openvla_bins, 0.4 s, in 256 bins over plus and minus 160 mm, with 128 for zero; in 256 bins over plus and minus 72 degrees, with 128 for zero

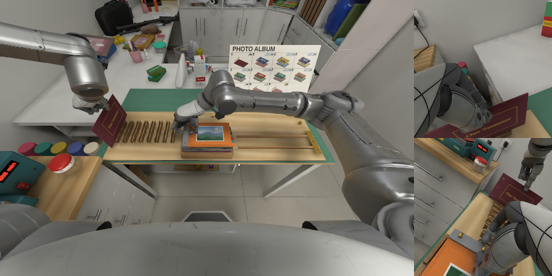R -84 -19 557, -11 65 75, -99 -4 -11, 6, tips 17 35 123, 18 67 123, 7 48 68, -11 47 60. L -409 -120 554, 0 22 97, 100 0 0, 0, tips 18 -44 134, 18 -57 135, 7 -47 74, -11 -44 65. Base. Head 0 55. Camera 541, 0 -57 -82

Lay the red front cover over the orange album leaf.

130 119 116 128 128 128 27 128 126 128 128 130 128 128 128 130 128 127 130 131 84 65 127 129 128 0 127 128 129 128 128 128 128 128 126 128 127 126 128 128 128 128 128
